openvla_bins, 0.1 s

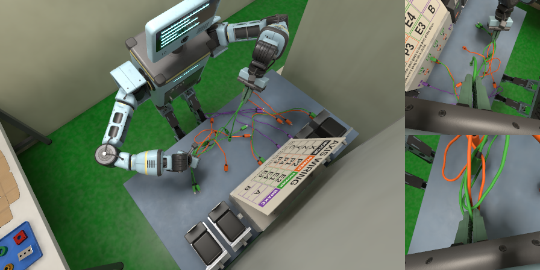R -47 117 1183, 26 -1 97, 90 37 -24, 5. L 178 -149 945, -23 72 65, -79 -53 32, 4. Base. Camera 1198, -7 -43 -90

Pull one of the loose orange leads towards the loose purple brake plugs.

128 128 128 128 128 128 1 125 128 129 128 128 128 0 128 128 128
